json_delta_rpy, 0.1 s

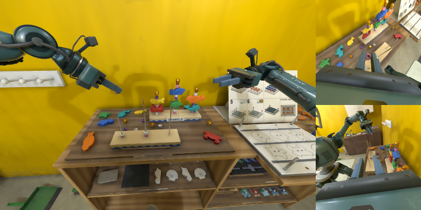R 511 -270 272, -14 98 -16, 99 14 1, 27. L 493 130 259, 42 -57 -70, -81 -59 -1, 16. Base. Camera 119 -4 410, 86 -4 -52, -5 -100 0

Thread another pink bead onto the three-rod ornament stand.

{"left": {"position": {"x": -2.1, "y": -20.4, "z": 7.3}, "rotation": {"roll": -0.1, "pitch": -0.3, "yaw": 3.1}, "grip": 0.12}}
